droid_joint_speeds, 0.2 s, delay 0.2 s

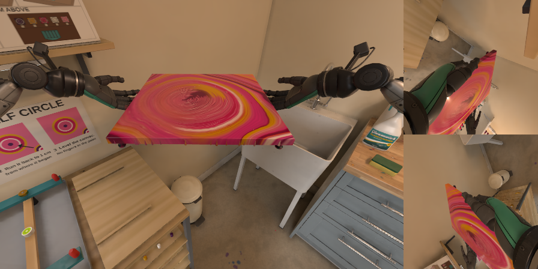R joints 48 63 -33 106 90 -48 139, 571 -190 489, 51 85 14, 42 -11 -90, 15, tips 69 88 87, 30 115 118, 6 122 125, -19 114 119, -42 97 103. L joints 43 58 -25 105 87 -53 137, 571 192 489, 50 -86 13, -43 -11 90, 16, tips 69 -87 87, 30 -114 118, 5 -122 125, -19 -115 119, -43 -97 103. Torso joints 443. Base. Head 0 38. Camera 89 -1 665, 79 0 -62, 0 -100 0

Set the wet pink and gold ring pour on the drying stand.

[-0.01, 0.01, 0.00, 0.01, 0.00, 0.00, 0.00, 0.85, 0.000, 0.000, 0.000, 0.000, 0.000, 0.000, 0.000, 0.000, 0.000, 0.000, 0.000, 0.000, 0.001, 0.007, 0.001, 0.00, 0.01, 0.00, 0.01, 0.00, 0.00, 0.01, 0.85, 0.000, 0.000, 0.000, 0.000, 0.000, 0.000, 0.000, 0.000, 0.000, 0.000, 0.000, 0.000, 0.000, 0.000, 0.000, 0.000, -0.032, 0.018, 0.05, 0.00, 0.00]
